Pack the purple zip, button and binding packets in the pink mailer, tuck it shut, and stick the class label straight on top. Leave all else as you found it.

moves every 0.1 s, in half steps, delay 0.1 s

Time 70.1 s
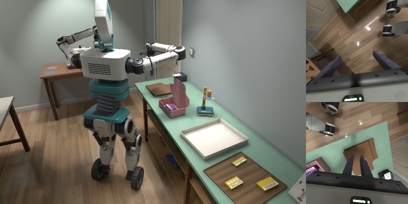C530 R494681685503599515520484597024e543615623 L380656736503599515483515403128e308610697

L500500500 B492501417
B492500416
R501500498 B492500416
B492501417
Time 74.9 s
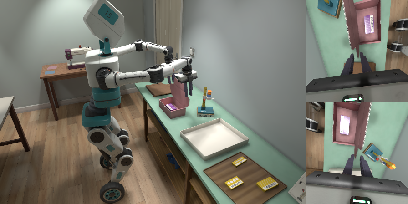C530 R557683588512599505591487539024e499617529 L532683647512599505409513461024e467617693

R498550499494502513500 L503550499493498514500
R498546499494502513492 L503544499494500513493
R500532500495502511500 L500532500496500509500
R500518500 L498520499497500505500
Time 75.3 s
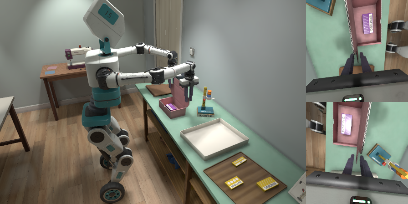C530 R557694587501600501593499537024e500623536 L533694647501600500408501460024e470623690

R498508499499500502500
L500502500500500500497
hold
R501500503500500500494 L500500500500500500493
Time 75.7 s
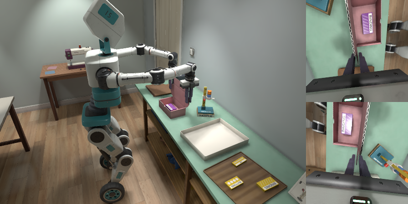C530 R557696587499600500593501537016e501624538 L532696647499600499408499460016e470625689

hold
R500500500500500500497 L500500500500500500497
hold
R500500500500500500497 L500500500502500501497
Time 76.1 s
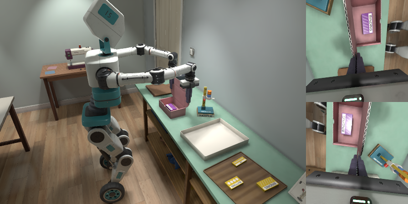C530 R557696587499600500593501537003e501624539 L532696647499600499408499460003e470625689

R498500499500504500500 L500500500502496501500
R498500499500508500500 L498500499500490500500
R496500498500516500500 L495500497500484500500
R494500499500522500500 L493500497502478501500
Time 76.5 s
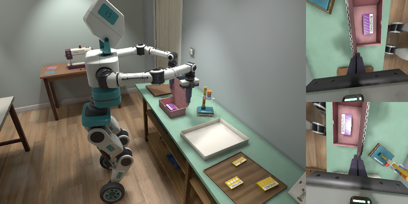C530 R557696587499600500594501533002e501624538 L532696647500600499411499455002e470625689

R492500498500526500500 L493500497502474501500
R492500498500528500500 L493500497502472501500
R489500499500532500500 L492500494500470500500
R489500499501534498500 L492500494500466500500
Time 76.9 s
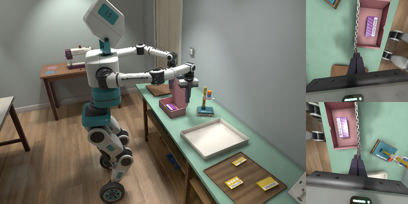C530 R555696587499600500599501514002e501624536 L531696646500600500421500439002e470625690

R489500499500536500500 L493500492499466502500e502490496
R489500499500536500500 L492500489499466502500e503488495
R488500501500536500500 L494500490500464500500e501496498
R490500502500536500500 L492500489500464500500
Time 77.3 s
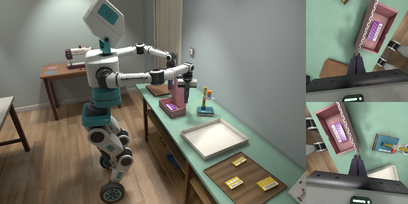C530 R552696587499600500599501487002e500623534 L529696644500600500440500420002e470623690

R489500504500536500500 L494500490499464502500
R489500504500536500500 L494500488499466502500
R489500504500536500500 L496500489500466500500
R491500505501536498500 L496500489500464500500
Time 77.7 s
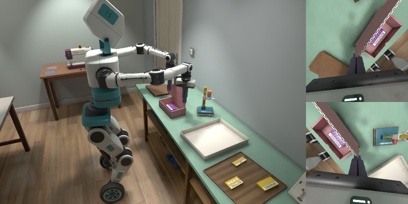C530 R550696587499600500592501461002e500623532 L528696642500600500463500407002e470623690

R490500506500536500500 L496500489500464500500
R490500506500536500500 L496500489499466502500
R490500506500536500500 L499500488499466502500
R492500507500536500500e499490502 L499500488500464500500e502490492
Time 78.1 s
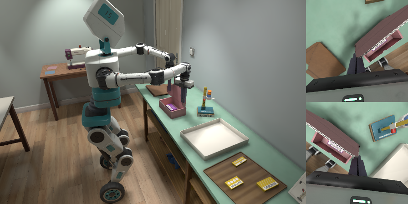C530 R548696589499600500578500437002e500622531 L527696640500600500488500401002e470623689

R494500508501534498500 L499500488500464500500
R494500508501534498500 L501500489500466500500
R494500508500536500500 L501500489500466500500
R494500508501536498500 L501500489500466500500
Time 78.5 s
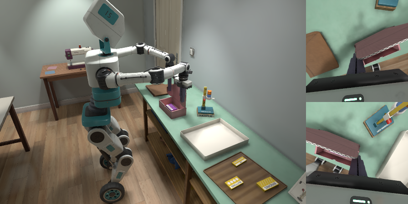C530 R546696590500600500562500421002e500621532 L527696638500600500512500401002e471622687

R492502507503534495500 L501502489500466496500
R490502506504532491500 L498502490502468492500
R489506504507526486500 L494506490504474487500
R489510499510520478500 L491510491506480478500
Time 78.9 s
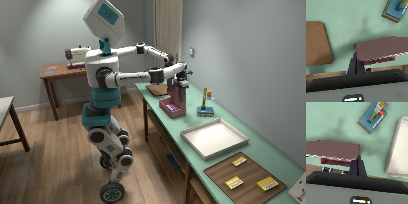C530 R544696592505600502537500407002e499620530 L527696635505600502538500408002e471621687

R487512496513512473500 L486512491508488473500
R486514493512508470500 L484516492510494469500e494480508
R486516493513504468500 L486518493510496469500
R486518491513502468500 L485520495512498470500
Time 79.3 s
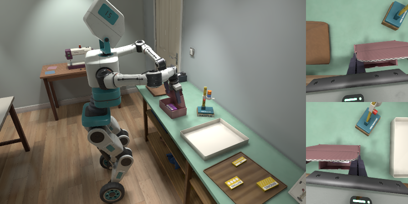C530 R541699592527596511530503405002e496619517 L524699633527596511545498411002e470618689

R488520492510500469500 L485520495512500470500
R488522492510498469500e485512466 L485522495512502470500
R491522491508498469500e487520467 L486522498514504471500
R493520492508496470500 L487522498515506474500
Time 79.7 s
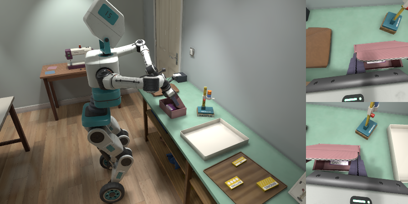C530 R538703590549585521533504406002e492621507 L521703632549585521543497410002e470617686

R497520492505494471500 L489522499514506476500
R496518494504494473500 L491522500516506476500
R498514495501496480500 L494518499512506484500
R501510498500498487500 L496514500507504490500e506506478
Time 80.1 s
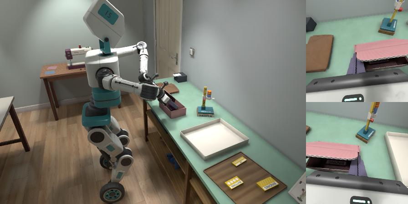C530 R536707589565571527538501407002e489630501 L519706632565571527538500408002e473619679

R503504499 Le503502490
L498506499500502500500
hold
hold
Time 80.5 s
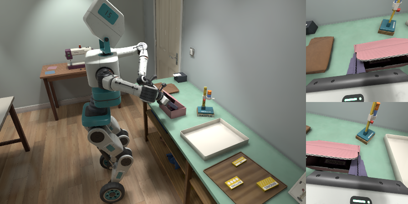C530 R536708589568567528539500408002e488633500 L519707632568568528537501407002e474620676

hold
L500500500500500500500
hold
hold
hold
L500500500500500500500
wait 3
L500500500500500500518
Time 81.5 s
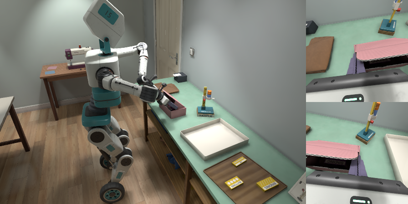C530 R536708589568568528539500408002e488632500 L519707632567568529538501407002e474620676

hold
hold
hold
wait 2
L498498499
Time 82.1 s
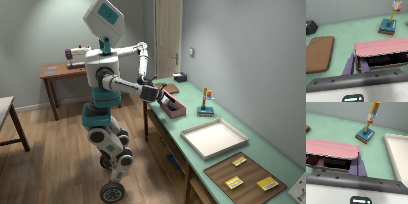C530 R537708589567569527538499408002e489632501 L519707632567568528538501407020e474620676

L490492497500502500500
L477482493
L461466488497500501500
L453458487494498504500
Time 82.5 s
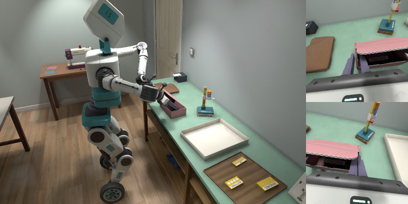C530 R537708589567569527538499408002e489632501 L517706632568568528537501407020e474619676

L461462494489498508500e490474522
L471474501482498514500e483474541
L479486508476496517500
L484490510473496520500
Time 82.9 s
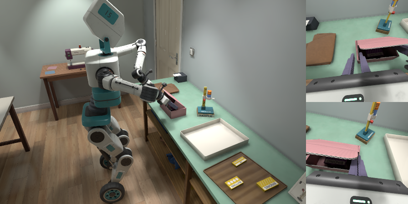C530 R537708589568568527538499408002e489632501 L508697630563574522538495408020e471614682

L487490509470496521500
L488488507470496521500
L488484503470496521500
L487480498470496521480
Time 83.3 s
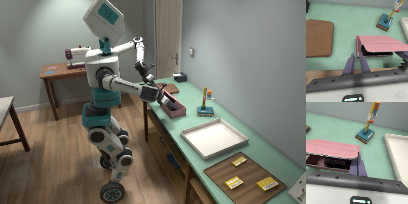C530 R537708589568568527538499408002e489632501 L504695632550586507543482412020e464613698

L488476497470496521500
L489474495470498521500
L488472492470496521500
L486472491472496522500
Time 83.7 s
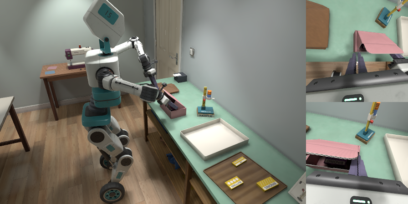C530 R537708589568568527538499408002e489632501 L502689631536592487549469418000e456615711

L489470490472496522500
L490470489470496521500e475508526
L491472487470496521500e478514523
L493474486470496521500
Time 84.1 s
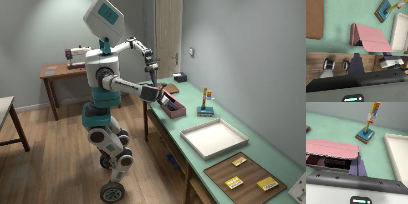C530 R537708589568568527538499408002e489632501 L499683629521592467557461428000e450618717

L497478483470496521500
L501482479470496521500
L506488474470498521500
L509492471470498521500
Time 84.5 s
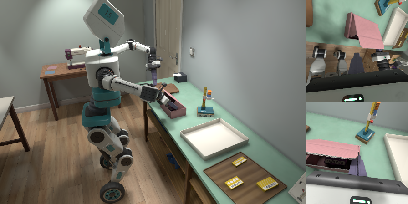C530 R537708589568568527538499408002e489632501 L498678625508584447566456439000e447623720

L513494468470496521500
L514498467471496519500
L516500466471496519500
L519500465470496521500
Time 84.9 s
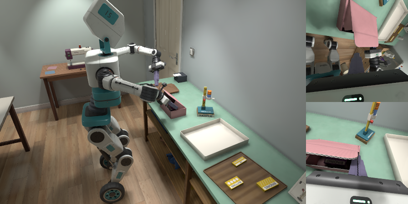C530 R537708589568569527538499408002e489632501 L501676618497571429575455451000e450632719

L519500465470496521500
L519500465472496522500
L519498465470494521500
L518498467470494521500e512542475
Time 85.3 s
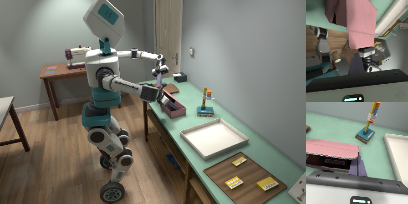C530 R537708589568569527538499408002e489632501 L505676611489552415583458463000e453642714

L520500467471496519500e512544470
L519500469472496518500e509554467
L515506474476496517500e503560466
L509512480482498514500e500556467
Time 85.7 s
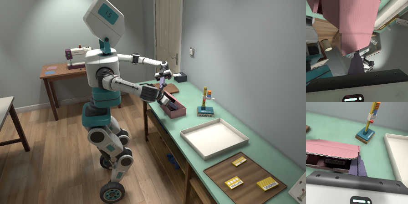C530 R537708589568569527538499408002e489632501 L509676603485530406590465475000e456653707

L506520487490498506500e496544476
L501526494
L499520497
L500516500
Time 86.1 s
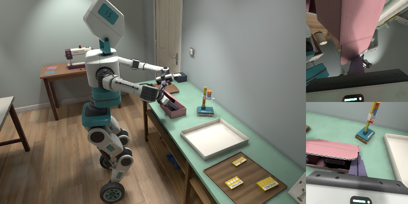C530 R537708589568569527538499408002e489632501 L511679600485521403592469479000e455662702

L502512501
hold
L504508502
hold
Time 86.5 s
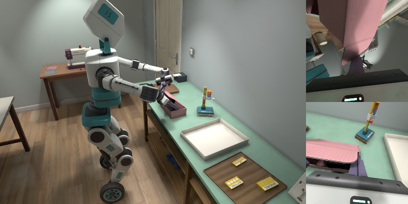C530 R537708588568568527537499407002e489632501 L510681600485521403592468479000e455663702

R496498503502498501518
hold
hold
hold
hold
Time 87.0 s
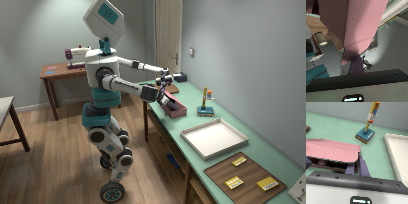C530 R537708589568568527538499407020e489632501 L510681600485521403592468479000e455663702

hold
R499498497
R492490494
R479478488
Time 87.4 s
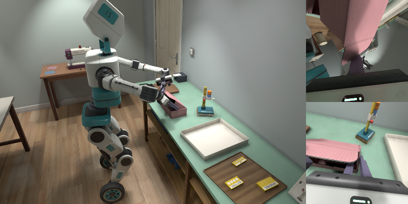C530 R536708588568568528538500408020e489632500 L510681600485521403592468479000e455663702

R466462479500498500500
R465454468501494503500
R481458456502488510500
R502466454504482515500
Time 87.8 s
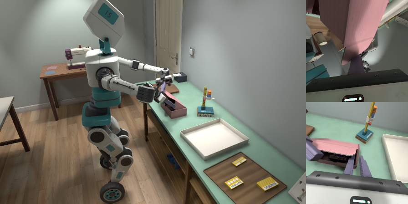C530 R531701585567568529540500408020e483629493 L510681600485521403592468479000e455663702

R519468465506476520500
R530466479507472523500e460462472
R536460499509472522500e486464493
R536460513509474522540e507480508
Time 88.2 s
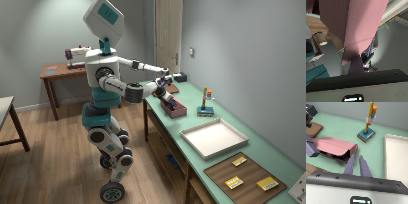C530 R533693576550576542554510417020e470622481 L510681600485521403592468479000e455663702

R531468524508472521540e525494521
R526478534507470523540
R522492542508470524540
R519504549509470522540
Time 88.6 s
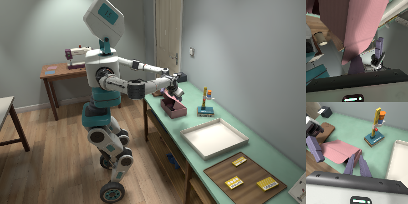C530 R540685579531579554566523428020e475619486 L510681600485521403592468479000e455663702

R516512550508470521540
R514516553508472521540
R511520556508474520540
R507524559507478517540
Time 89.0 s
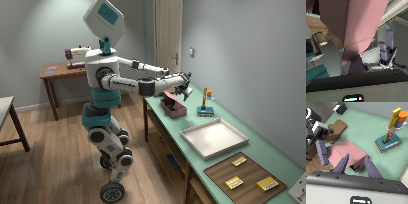C530 R544687592500578563575542449072e488624500 L510681600485521403592468479000e455663702

R500528560507482514530
R494532564504486511500
R489536566502488510500
R485536564503490508500
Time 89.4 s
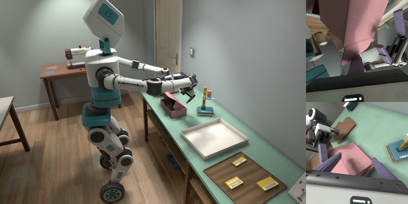C530 R544693605481573565576553462124e497631517 L510681600485521403592468479000e455663702

R484534557502492505500
R482530547502494505500
R482526533
R483524521
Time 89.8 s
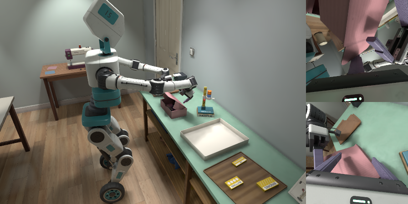C530 R541699617473571565576557468124e500637530 L510681600485521403592468479000e455663702

R488516512
R488514507
R489510504
hold
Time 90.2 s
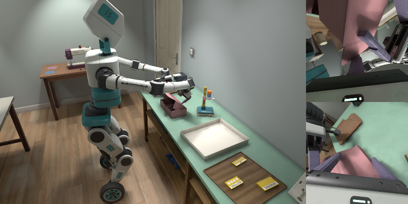C530 R538703621473571565576557469124e499638530 L510681600485521403592468479000e455663702

R492508498
hold
hold
L503508504502502496500
L502512505506506492500
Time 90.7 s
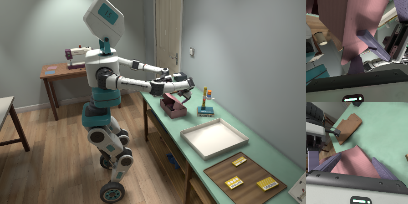C530 R538703621474571566576557469124e499639530 L510681600485521403592468478000e455663702

L505520509512510484500
L506528512516512476500
L506534512519512474500
L508538511520512472500
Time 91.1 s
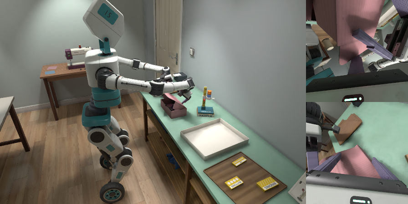C530 R538703621474571566576556469125e499639530 L509684601480530407585458468000e457661700

L509540509523510471500
L512542508524508469500
L514540507523506466500
L516542508521504466500
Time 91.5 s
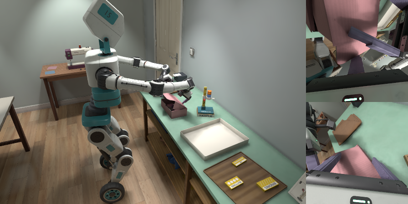C530 R539703621475571566577556469126e499639530 L507690601480548415572447454000e459657701

L520542509518500467500e498484514
L523540511516498466500
L527536513515498465500
L531534515515498463500
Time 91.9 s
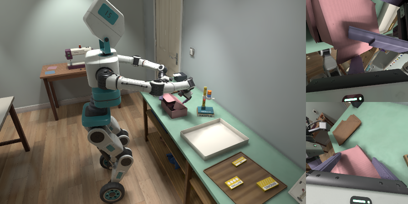C530 R539703621475571566576556469126e499639530 L508698601492562422557438446000e458654704

L534532516514498462500
L538526518513500464500
L540520519513500464500
L539516516512498466500
